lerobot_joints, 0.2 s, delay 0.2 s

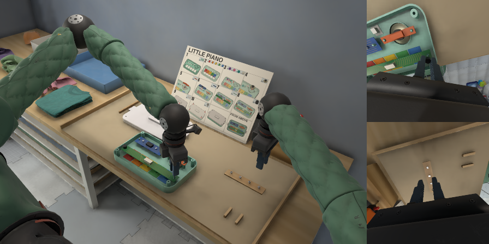R joints 107 58 -101 110 99 -90 -42, 726 -315 130, 0 0 -100, -100 -6 0, 22. L joints 110 19 -105 120 -77 74 70, 551 -98 78, -1 0 -100, -45 -89 0, 14. Torso joints 459. Camera 32 -596 802, 60 54 -59, 67 -74 1
{"right_j1.pos": 107.1, "right_j2.pos": 57.8, "right_j3.pos": -100.7, "right_j4.pos": 110.3, "right_j5.pos": 99.3, "right_j6.pos": -90.1, "right_j7.pos": -41.8, "right_grip.pos": 20, "left_j1.pos": 110.3, "left_j2.pos": 19.4, "left_j3.pos": -104.7, "left_j4.pos": 120.5, "left_j5.pos": -77.1, "left_j6.pos": 74.1, "left_j7.pos": 70.0, "left_grip.pos": 12, "t1.pos": 459.3}

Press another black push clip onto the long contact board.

{"right_j1.pos": 107.1, "right_j2.pos": 57.8, "right_j3.pos": -100.7, "right_j4.pos": 110.3, "right_j5.pos": 99.3, "right_j6.pos": -90.1, "right_j7.pos": -41.8, "right_grip.pos": 20, "left_j1.pos": 109.9, "left_j2.pos": 19.3, "left_j3.pos": -105.0, "left_j4.pos": 120.5, "left_j5.pos": -77.7, "left_j6.pos": 73.8, "left_j7.pos": 70.2, "left_grip.pos": 0, "t1.pos": 459.3}
